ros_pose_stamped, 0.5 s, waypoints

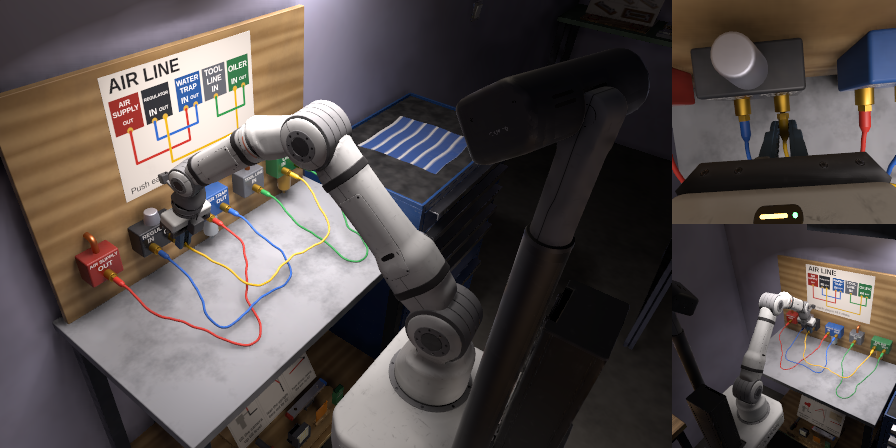R 716 56 134, 29 -1 -96, -2 -100 0, 13. Base. Camera -149 662 975, 45 -65 -61, -80 -60 5
pose: {position: {x: 0.7156, y: 0.0564, z: 0.1340}, orientation: {x: 0.989, y: -0.011, z: 0.148, w: 0.003}}
gripper: {position: 0.0125}
base: {forward: 0.0000, left: 0.0000, turn_left: 0.000}

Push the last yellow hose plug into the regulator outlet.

pose: {position: {x: 0.7262, y: 0.0567, z: 0.1336}, orientation: {x: 0.987, y: -0.011, z: 0.159, w: 0.003}}
gripper: {position: 0.0004}
base: {forward: 0.0001, left: 0.0000, turn_left: 0.000}
